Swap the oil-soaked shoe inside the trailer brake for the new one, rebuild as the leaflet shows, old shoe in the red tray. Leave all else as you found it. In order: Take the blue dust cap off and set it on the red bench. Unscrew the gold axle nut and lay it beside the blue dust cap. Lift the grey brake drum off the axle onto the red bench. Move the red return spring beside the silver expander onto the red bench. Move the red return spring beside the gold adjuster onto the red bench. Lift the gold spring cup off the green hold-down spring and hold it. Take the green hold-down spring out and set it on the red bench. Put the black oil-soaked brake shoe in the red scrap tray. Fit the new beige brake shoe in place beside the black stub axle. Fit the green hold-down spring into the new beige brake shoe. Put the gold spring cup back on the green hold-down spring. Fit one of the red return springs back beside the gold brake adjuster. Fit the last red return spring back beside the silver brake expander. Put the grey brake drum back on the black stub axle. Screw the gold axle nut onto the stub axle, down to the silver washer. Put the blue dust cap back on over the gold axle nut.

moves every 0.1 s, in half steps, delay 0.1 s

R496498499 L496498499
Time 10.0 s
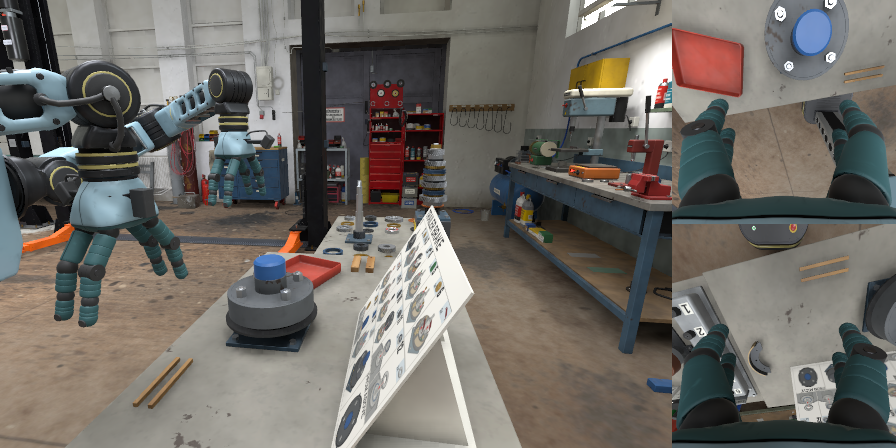C515 R438547348500600500534500594112t519434631i519566631m481566631r481434631e382504296 L448534440500600500466500406112t519566631i519434631m481434631r481566631e386499481

hold
L495502503497498500500
L494506508496498502500e496514507
L490514512493496502500e491524514
R498500499 L486522514489496504500e489534517
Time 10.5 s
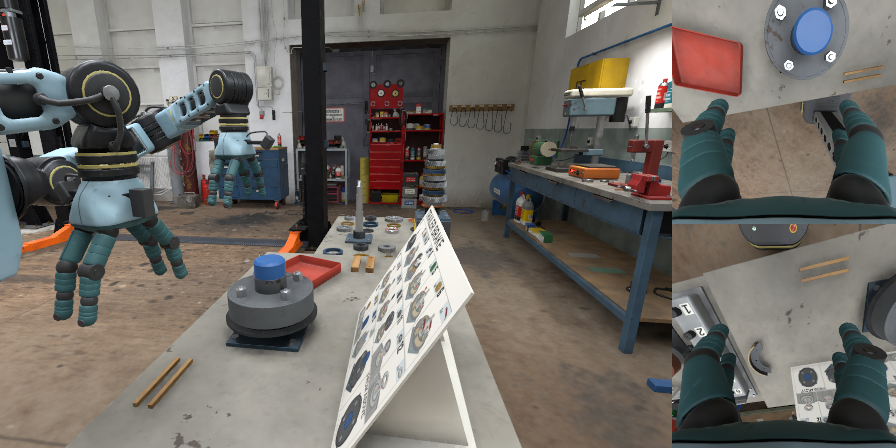C515 R438547348500600500534500594112t519434631i519566631m481566631r481434631e382504296 L448535441500600499466498406112t519566631i519434631m481434631r481566631e386500481

L483530512483496504500e488548521
L482538503481498505500e493562521
L480546489479502506500e502574517
L483550468478508508500e515582510
